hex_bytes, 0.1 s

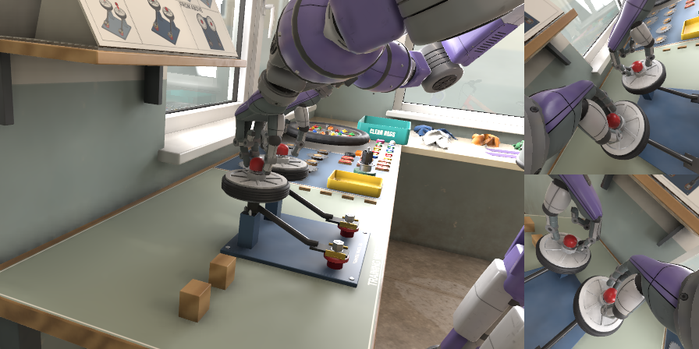R 61 184 858, 1 100 1, -100 1 -9, 39, tips 15 20 124, 24 74 126, 6 73 126, -10 40 65. L 13 182 718, 1 100 -1, 51 -1 -86, 38, tips 15 -20 124, 23 -73 125, 6 -73 126, -10 -40 65. Base. Camera 349, 3 27 96, 99 -10 0

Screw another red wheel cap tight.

8087FC80781C8015AD9848008008008008008008008008008008008008008008008088075C59B0800800800800800800800800800800800800800800800
